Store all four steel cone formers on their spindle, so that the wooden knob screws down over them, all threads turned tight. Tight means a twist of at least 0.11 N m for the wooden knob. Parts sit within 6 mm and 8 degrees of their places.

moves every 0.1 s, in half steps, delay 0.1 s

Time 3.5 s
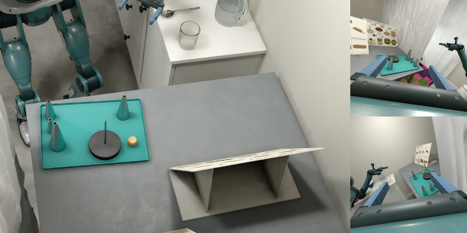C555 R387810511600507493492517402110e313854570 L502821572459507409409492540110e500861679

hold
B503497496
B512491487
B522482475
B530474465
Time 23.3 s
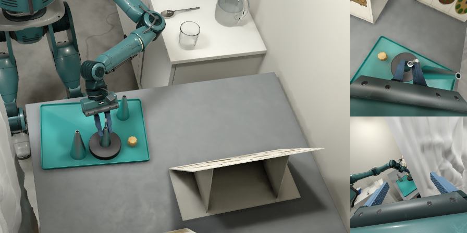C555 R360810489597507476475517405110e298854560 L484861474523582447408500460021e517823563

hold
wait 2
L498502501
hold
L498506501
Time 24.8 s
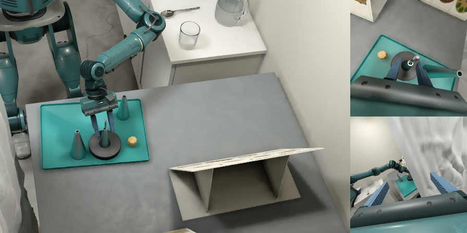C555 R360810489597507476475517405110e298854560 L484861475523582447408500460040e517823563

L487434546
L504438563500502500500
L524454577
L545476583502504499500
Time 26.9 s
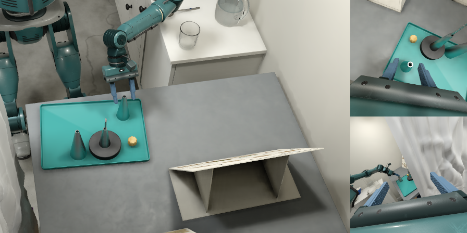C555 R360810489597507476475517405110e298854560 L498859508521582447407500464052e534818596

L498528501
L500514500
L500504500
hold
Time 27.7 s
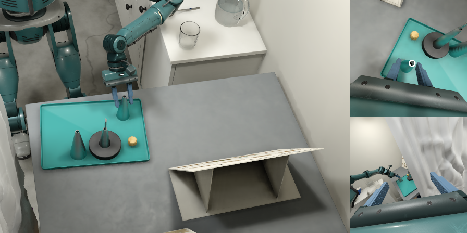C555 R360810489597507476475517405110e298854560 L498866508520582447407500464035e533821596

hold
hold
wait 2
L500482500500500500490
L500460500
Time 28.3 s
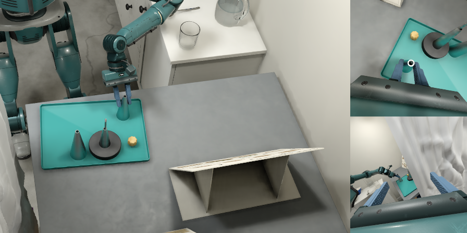C555 R360810489597507476475517405110e298854560 L498865508520582447407500464027e533821596

L496432495
L494414490500496500500
L483404477500492500500e494468447
L474404464500490500500
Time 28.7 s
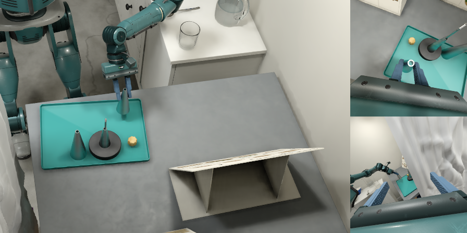C555 R360810489597507476475517405110e298854560 L498852507521582447407500463027e534817593

L471408457500488500500
L468410454501486502500
L465412453500484500500
L465416453500484500500
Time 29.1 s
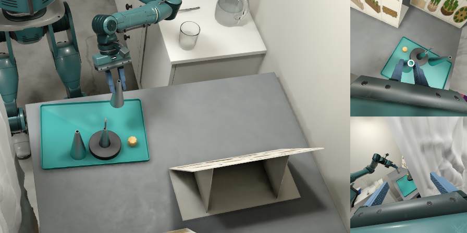C555 R360810489597507476475517405110e298854560 L492832498525582449411500455027e529810576

Re502500499 L465434453498488501500e461442436
Re502500499 L469454455498490501500e468436454
L476478465499492498500e477454470
L482494476e483476480
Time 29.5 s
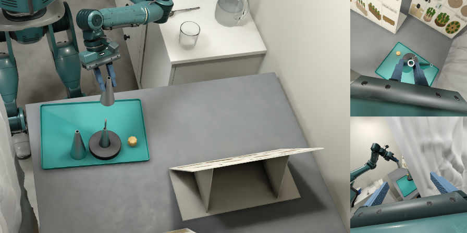C555 R360810489597507476475517405110e298854559 L485818488530582452416500446027e520799562

L490502485e492492491
Le497500497
L499500498498498501500
hold
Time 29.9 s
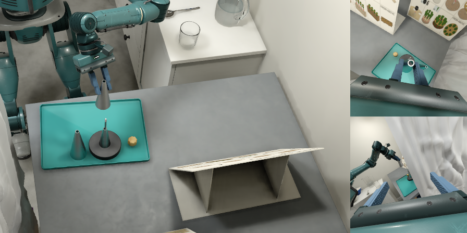C555 R360810489597507476475517405110e299853560 L482817484532582452416500445027e518795559

L500500500500500500500
hold
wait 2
L504500483
L507502465
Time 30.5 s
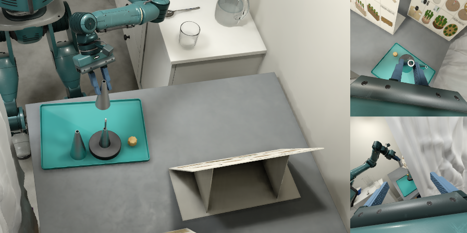C555 R360810489597507476475517405110e299853560 L482817484532582452417500444027e518796558

L509510452
L511520451
L508544467
L504568483
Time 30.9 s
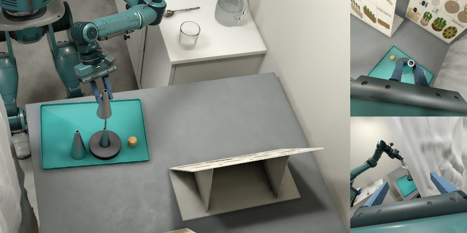C555 R360810489597507476475517405110e299853560 L484820475531582453417500444027e515796555

L502580496
L500582500
L500580500
L500572500
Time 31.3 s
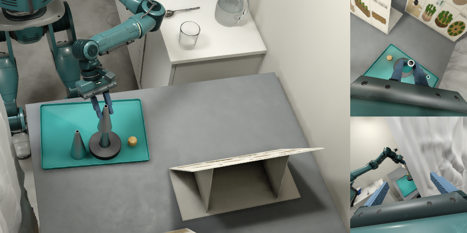C555 R360810489597507476475517405110e299853560 L484836473532582452417500444027e515804556

L498558501
L498542501
L500532500
L501532502
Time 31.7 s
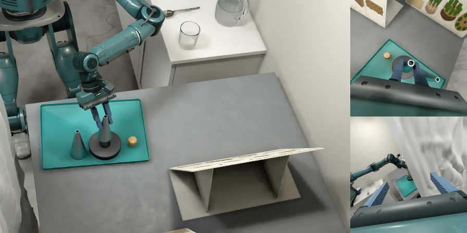C555 R360810489597507476475517405110e299853560 L484848473531582452417499445027e515810557

L500532500
L500536500
L498532501
L500524500
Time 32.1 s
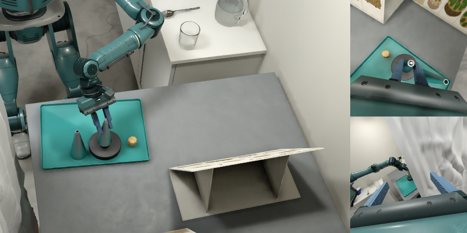C555 R360810489597507476475517405110e299853560 L484856473531582452417500444027e515814558

L500514500
L500506500
hold
hold
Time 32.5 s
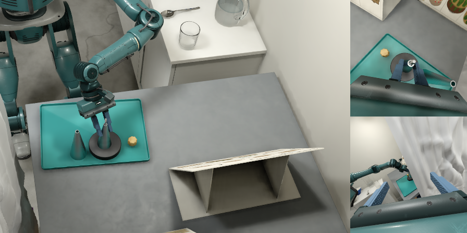C555 R360810489597507476475517405110e299853560 L484859473531582452417499444027e515815558

L500500500
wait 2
L500502500
L500504500
L500506500
L500506500500500500517
hold
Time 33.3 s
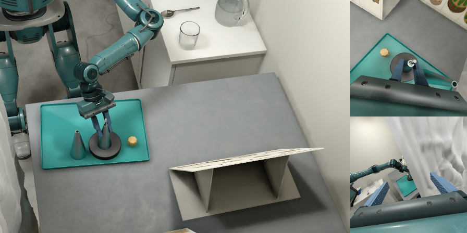C555 R360810489597507476475517405110e299853560 L484860474531582452417500444027e515816558

hold
hold
hold
hold
L498484504500500500517
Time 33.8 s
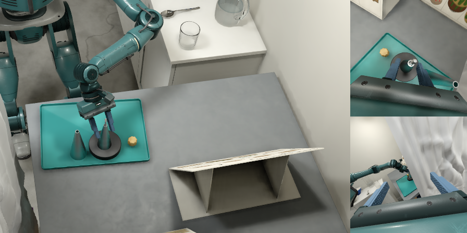C555 R360810489597507476475517405110e299853560 L484860474531582452417499444044e515816558

L495464507
L492438512
L489420515
L486412515500502500500
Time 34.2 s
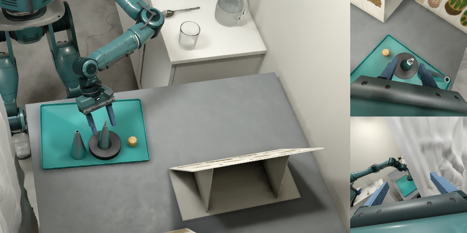C555 R360810489597507476475517405110e299853560 L483853475531582452417499445061e515813558

L481414508500508500500e502454493
L467432492499524498500
L451452476499540498500
L442478463499552498500
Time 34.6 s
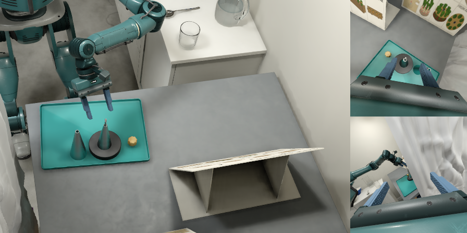C555 R360810489597507476475517405110e299853560 L479836476528582449412500452061e516804557

L439500457497556500500
L446524462497550500500
L460538471497536500500
L476538484497522500500
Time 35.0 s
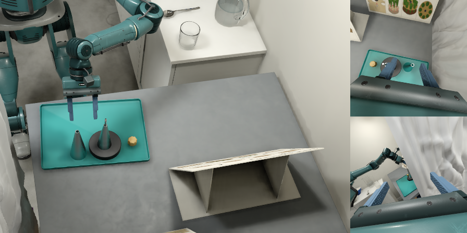C555 R360810489597507476475517405110e299853560 L466835468507581442401500488061e513805554

L488528492497512500500
L496514495
L499508498500502500500
hold
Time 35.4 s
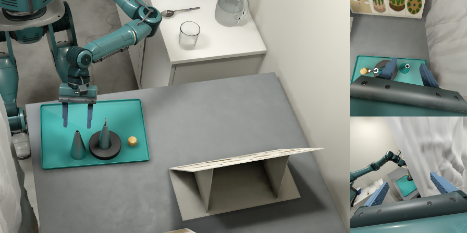C555 R360810489597507476475517405110e299853560 L463841466501580440400500499061e512808554

hold
hold
hold
L500518500
L500540500
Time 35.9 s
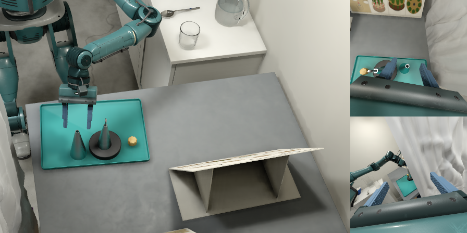C555 R360810489597507476475517405110e299853560 L463841466500580440400500499061e512808554

L500564500
L500578500
L500580500
L500572500
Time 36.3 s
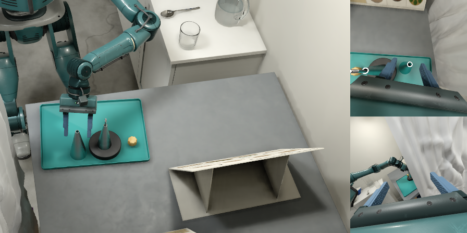C555 R360810489597507476475517405110e299853560 L463856466500580440400500499061e512815555

L500554500
L498536501
L498518501
hold
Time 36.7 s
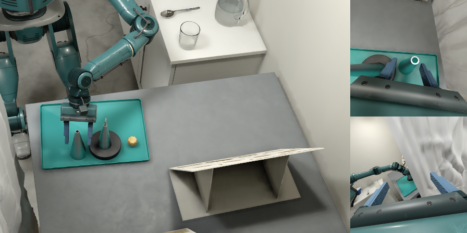C555 R360810489597507476475517405110e299853560 L463866466500580440400500499061e511821556

hold
L500500500500500500468
hold
hold
hold
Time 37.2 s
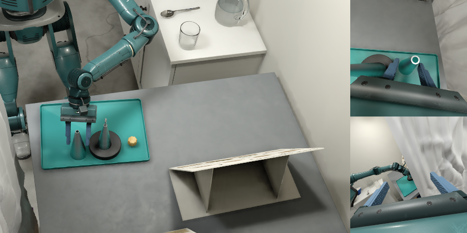C555 R360810489597507476475517405110e299853560 L462866466500580440400500499046e511821556

hold
hold
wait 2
L500480500500500500490
L500458500
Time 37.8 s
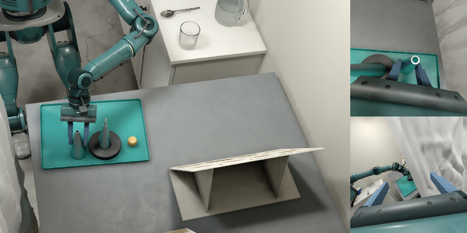C555 R360810489597507476475517405110e299853560 L462866466500580440400500499036e511821556

L503430500e508460493
L503412503500498500500
L505396503500494500500
L507394505501492502500
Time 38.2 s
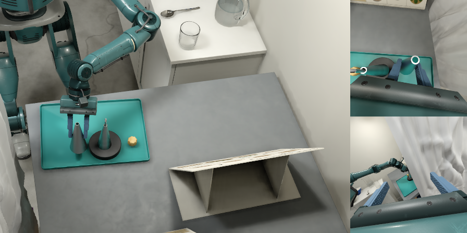C555 R360809489597507476475517405110e299853560 L463853466501580440400500499036e513814555

L508392506500490500500
L509398508500490500500
L509408508500490500500
L510424505500492500500
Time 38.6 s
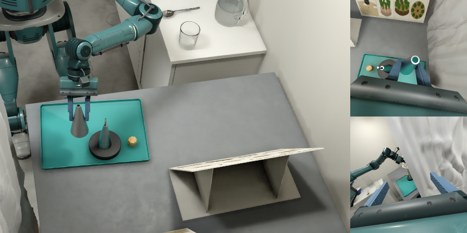C555 R360810489597507476475517405110e299853560 L465830467505580440400500492036e513803554

L507452505500494500500
L507476505500494500500
L507490505
hold
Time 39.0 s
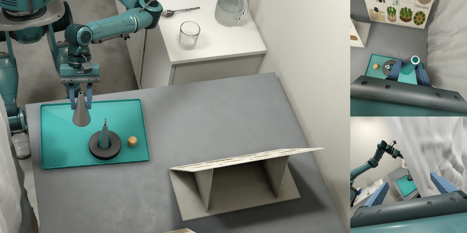C555 R360810489597507476475517405110e299853560 L466819469508580441401500487036e512797553

hold
hold
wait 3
L517500504
L535500510
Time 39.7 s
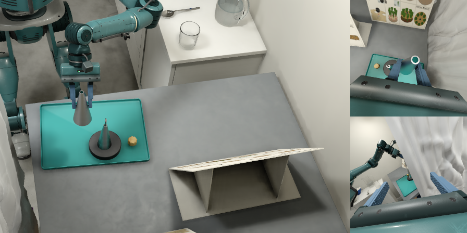C555 R360810489597507476475517405110e299853560 L467818469508580441401500486036e512797553

L553502515
L560504517
L560512517
L553524515
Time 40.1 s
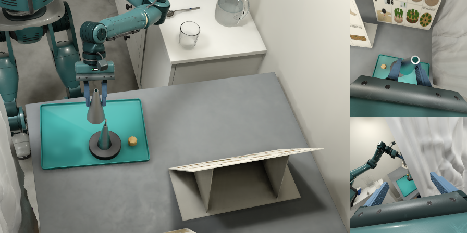C555 R360810489597507476475517405110e299853560 L478819472508580441401500486036e518798559

L533550508
L513574502
L500586500e507536515
L500586500e505530512
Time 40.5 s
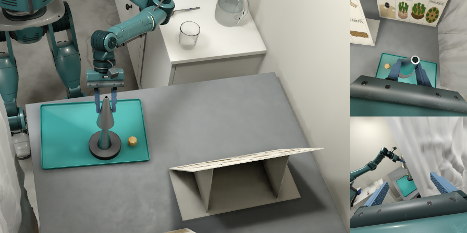C555 R360810489597507476475517405110e299853560 L484831474508580441401500486036e523804565

L500584500
L500584500
L500570500
L500554500
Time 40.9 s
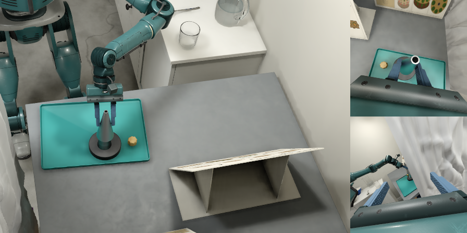C555 R360810489597507476475517405110e299853560 L484850474508580441401500486036e523811567

L500540500
L500532500
L498526501
L500522500
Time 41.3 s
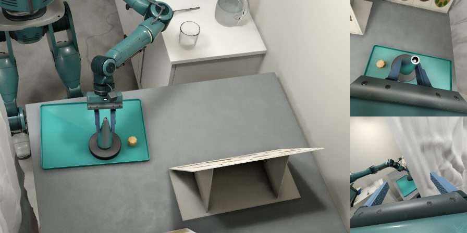C555 R360810489597507476475517405110e299853560 L484858474508580441401500486036e523816568

L500514500
hold
L500500500
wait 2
L500500500
L500502503
L500506503
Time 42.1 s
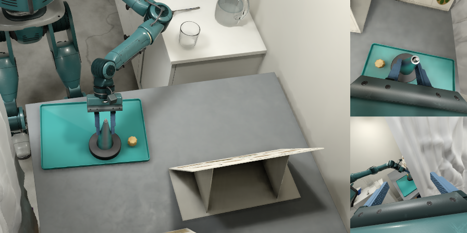C555 R360810489597507476475517405110e299853560 L484861474508580441401500486036e523817568

L500508500500498500517
hold
hold
hold
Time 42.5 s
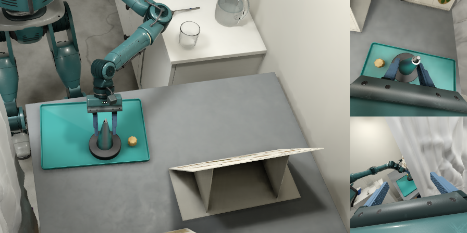C555 R360810489597507476475517405110e299853560 L484862474508580441401500485051e522818569

hold
hold
L500482506500502500503
L499460508
L499432514
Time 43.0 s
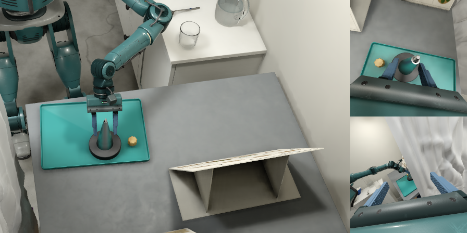C555 R360810489597507476475517405110e299853560 L484862474508580441401500485053e523817569

L497414518500498500500
L500410518501496502500
L504418517505492503500
L513438512509480508500e499462490
